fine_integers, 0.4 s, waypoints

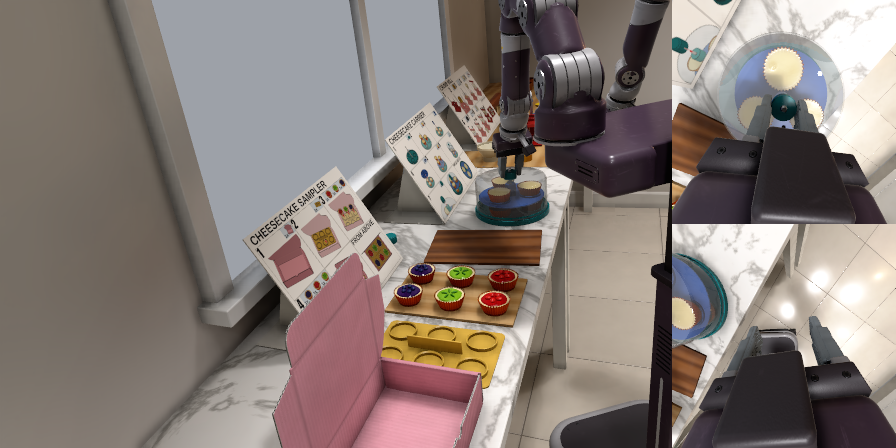R 425 -139 156, 33 5 -94, 13 -99 0, 69. L 478 118 128, 34 -6 -94, -17 -99 0, 35. Base. Camera -912 774 686, 91 -9 -39, -17 -97 -17
42514,-13900,15613,-30648,-1986,-5302,6871,47772,11759,12843,30549,-2546,5470,3477,0,0,0

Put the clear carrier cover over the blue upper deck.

42466,-13883,15635,-30659,-1991,-5312,6871,47712,11876,12519,30575,-2560,5440,4782,-1,-2,0
